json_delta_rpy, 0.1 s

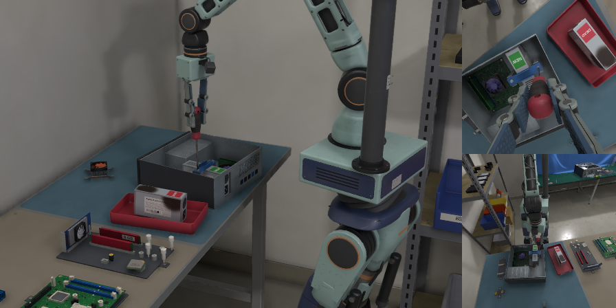R 479 111 257, 0 0 -100, 10 99 0, 29. Base. Camera -775 1574 945, 56 -73 -38, -79 -61 0

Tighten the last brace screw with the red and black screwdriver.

{"arm": {"position": {"x": 0.5, "y": -0.2, "z": 0.0}, "rotation": {"roll": 0.0, "pitch": 0.2, "yaw": -11.4}, "grip": 0.14}}
